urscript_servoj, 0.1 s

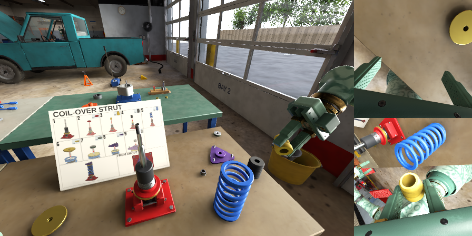R joints 118 114 -83 110 -83 123 -9, 317 -436 264, 10 72 -68, -40 -60 -69, 36. L joints 119 53 -103 114 127 -102 112, 501 239 138, 0 0 -100, 35 -94 0, 110. Torso joints 176. Base. Head -33 30. Camera 220 -49 512, 73 -47 -50, -54 -84 0
servoj([2.0530, 1.9855, -1.4402, 1.9207, -1.4541, 2.1472, -0.1503]) # right
rq_move(170) # right
servoj([2.0786, 0.9199, -1.7924, 1.9830, 2.2193, -1.7722, 1.9510]) # left
rq_move(0) # left
set_torso([0.176])
set_base([0.000, 0.000, 0.0000])
set_head([-0.5675, 0.5176])

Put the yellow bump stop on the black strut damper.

servoj([2.1012, 1.8787, -1.3789, 1.9311, -1.3858, 2.1249, -0.2814]) # right
rq_move(254) # right
servoj([2.0778, 0.9202, -1.7922, 1.9827, 2.2189, -1.7717, 1.9499]) # left
